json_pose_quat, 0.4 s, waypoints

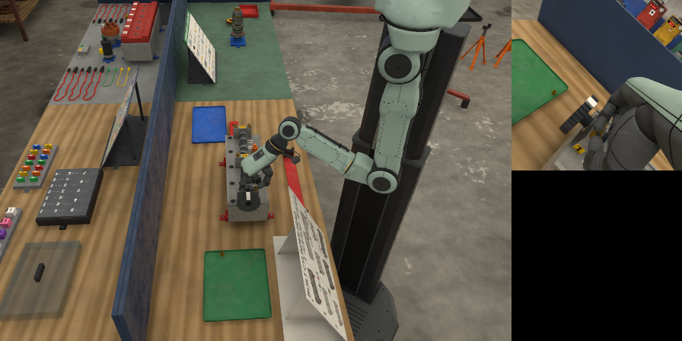R 246 -342 183, 0 0 -100, 79 -62 1, 2, tips 23 40 129, 25 70 132, 8 52 90, -13 48 79. Base. Camera 1145 248 1247, -62 -41 -67, -56 83 2
{"arm": {"position": [0.246, -0.342, 0.183], "rotation": [0.003, 0.899, 0.437, 0.001], "gripper": 0.002, "thumb": [0.023, 0.040, 0.129], "index": [0.025, 0.070, 0.132], "middle": [0.008, 0.052, 0.090], "ring": [-0.013, 0.048, 0.079]}, "base": [0.000, 0.000, 0.000]}

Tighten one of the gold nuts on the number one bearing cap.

{"arm": {"position": [0.245, -0.343, 0.182], "rotation": [0.002, 0.921, 0.390, 0.001], "gripper": 0.000, "thumb": [0.026, 0.065, 0.113], "index": [0.029, 0.047, 0.115], "middle": [0.008, 0.052, 0.083], "ring": [-0.013, 0.048, 0.074]}}
